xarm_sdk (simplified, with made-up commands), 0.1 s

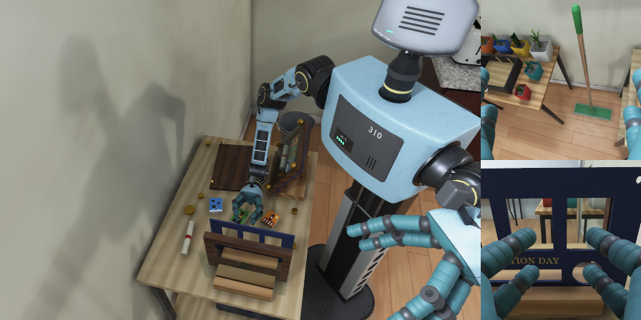R 334 -190 139, 69 73 1, 73 -69 0, 39, tips 19 -27 131, 19 28 131, -19 28 131, -19 -28 131. L 414 289 706, 77 -26 -58, -47 -85 -24, 112, tips 19 66 131, 19 -66 131, -19 -66 131, -19 66 131. Base. Camera 635 346 1089, -33 -60 -73, -87 49 -2
right.set_servo_cartesian([333.8, -189.9, 138.9, 5.2, -89.7, -138.5])
right.set_gripper_position(297)
right.move_thumb(18.6, -27.4, 130.7)
right.move_index(18.6, 27.7, 131.0)
right.move_middle(-18.6, 27.7, 131.0)
right.move_ring(-18.6, -27.7, 131.0)
left.set_servo_cartesian([414.5, 289.4, 706.2, -158.0, -51.0, -46.2])
left.set_gripper_position(850)
left.move_thumb(18.6, 66.1, 131.0)
left.move_index(18.6, -66.2, 131.0)
left.move_middle(-18.6, -66.2, 131.0)
left.move_ring(-18.6, 66.2, 131.0)
base.move(0.0, 0.0, 0.0)

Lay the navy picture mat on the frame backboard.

right.set_servo_cartesian([354.1, -165.9, 139.6, 1.1, -89.7, -134.5])
right.set_gripper_position(232)
right.move_thumb(18.6, -24.5, 130.7)
right.move_index(18.6, 23.7, 131.0)
right.move_middle(-18.6, 23.7, 131.0)
right.move_ring(-18.6, -23.7, 131.0)
left.set_servo_cartesian([414.3, 289.1, 706.4, -157.9, -51.0, -46.2])
